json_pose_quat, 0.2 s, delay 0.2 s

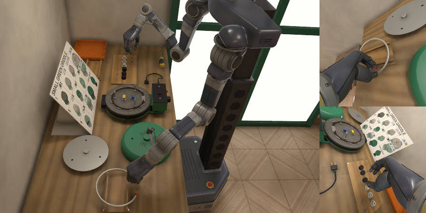R 388 -341 163, 0 0 -100, 80 60 0, 28, tips 15 25 125, 24 68 125, 6 68 125, -10 40 66, -21 39 60. L 453 444 53, 0 0 -100, -97 -25 0, 3, tips 15 -35 125, 24 -54 125, 6 -51 125, -10 -43 56, -22 -42 51. Base. Camera 548 1085 1092, -18 -70 -69, -98 17 8
{"right": {"position": [0.388, -0.341, 0.163], "rotation": [0.000, -0.445, -0.896, -0.002], "gripper": 0.028, "thumb": [0.015, 0.025, 0.125], "index": [0.024, 0.068, 0.125], "middle": [0.006, 0.068, 0.125], "ring": [-0.010, 0.040, 0.066], "little": [-0.021, 0.039, 0.060]}, "left": {"position": [0.453, 0.444, 0.053], "rotation": [0.002, -0.790, 0.614, 0.000], "gripper": 0.003, "thumb": [0.015, -0.035, 0.125], "index": [0.024, -0.054, 0.125], "middle": [0.006, -0.051, 0.125], "ring": [-0.010, -0.043, 0.056], "little": [-0.022, -0.042, 0.051]}, "base": [0.000, 0.000, 0.000]}

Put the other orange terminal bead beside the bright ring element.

{"right": {"position": [0.388, -0.340, 0.163], "index": [0.024, 0.069, 0.125]}, "left": {"position": [0.453, 0.444, 0.044], "rotation": [0.001, -0.790, 0.614, 0.000], "gripper": 0.000, "thumb": [0.015, -0.044, 0.122], "index": [0.023, -0.049, 0.123], "middle": [0.006, -0.048, 0.123], "ring": [-0.011, -0.042, 0.056]}}
